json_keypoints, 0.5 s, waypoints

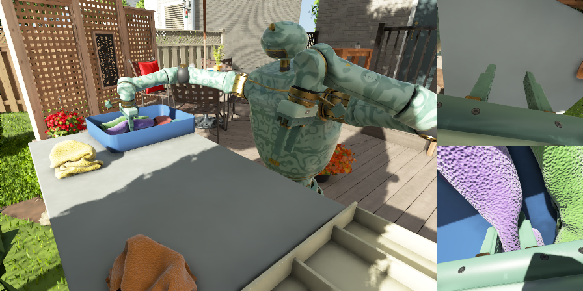R 581 -561 823, -1 -18 -98, 1 -98 18, 22. L 482 269 977, 17 -13 -98, 98 10 16, 45. Base. Camera 975 620 1232, -58 -72 -39, -78 62 1
{"right": {"points": [582.5, -540.1, 940.8, 581.1, -540.4, 819.0, 581.4, -581.8, 826.4]}, "left": {"points": [461.6, 285.4, 1093.9, 514.2, 272.7, 982.0, 450.5, 266.0, 971.6]}, "base": [0.0, 0.0, 0.000]}

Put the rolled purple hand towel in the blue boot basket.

{"right": {"points": [582.5, -555.2, 941.7, 581.0, -548.2, 818.6, 581.4, -604.3, 828.6]}, "left": {"points": [462.1, 285.4, 1093.8, 514.7, 272.8, 981.9, 451.0, 266.0, 971.6]}, "base": [0.0, -0.5, 0.000]}
